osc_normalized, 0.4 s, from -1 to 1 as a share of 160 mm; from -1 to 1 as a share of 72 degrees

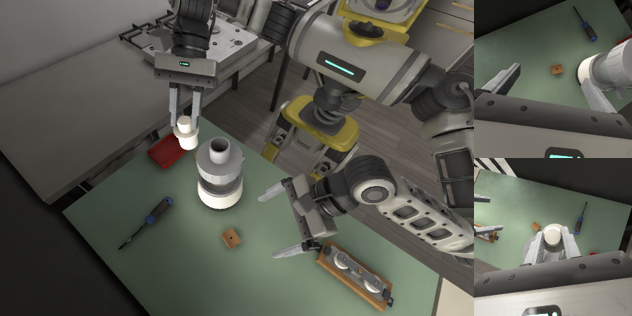R 463 -160 368, 52 33 -79, 54 -84 0, 30. L 468 92 245, 47 -37 -80, -63 -78 0, 110. Base. Camera 635 101 696, -45 -32 -83, -65 76 6

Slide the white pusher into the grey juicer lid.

[-0.307, 0.228, -0.063, 0.000, 0.000, 0.079, 0.63, 0.000, 0.000, 0.000, 0.000, 0.000, 0.000, -1.00, 0.000, 0.000, 0.000]
